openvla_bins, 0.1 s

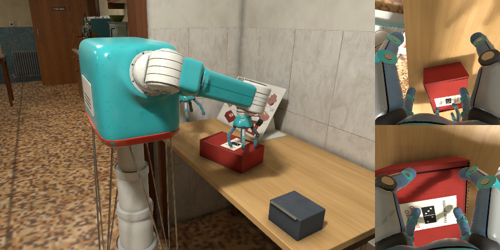R 235 81 1263, 1 98 20, -99 -2 14, 86, tips 0 -50 123, 50 0 123, 0 50 123, -53 0 123. L 10 -52 1460, 16 93 34, 16 -36 92, 123, tips 0 68 123, 69 0 123, 0 -68 123, -69 0 123. Base. Camera 607, -1 -94 -34

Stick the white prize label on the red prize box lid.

132 123 114 134 128 127 175 128 128 128 128 128 128 128 128 128 130 128 128 128 128 128 128 128 128 249 128 128 128 128 128 128 128 128 128 128 128 128 128 128 128
